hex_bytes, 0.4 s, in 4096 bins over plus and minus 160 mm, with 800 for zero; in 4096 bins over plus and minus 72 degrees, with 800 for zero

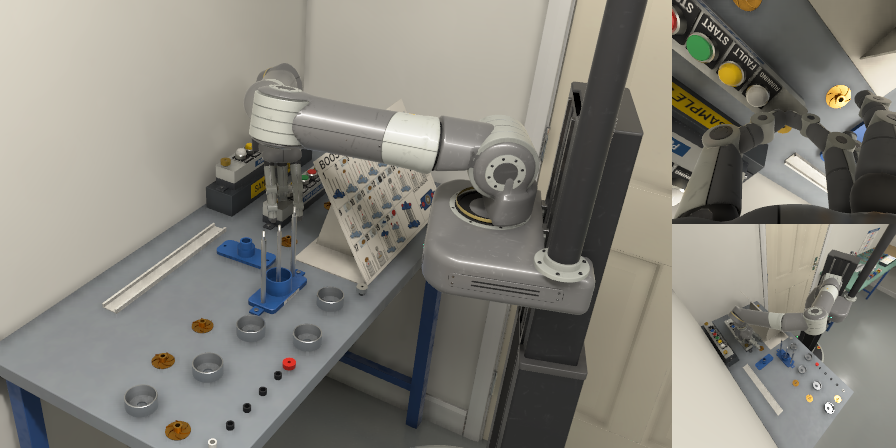R -81 962 1681, 2 100 2, 20 2 -98, 0, tips 0 -9 170, 30 95 176, 0 8 174, -30 94 176. Base. Camera 1903, 3 53 85, 100 -6 0

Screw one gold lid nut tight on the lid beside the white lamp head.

7A38078127FC7E77F8FFF80077381E80085D7DA8008A78508008697CC7FE8007FE
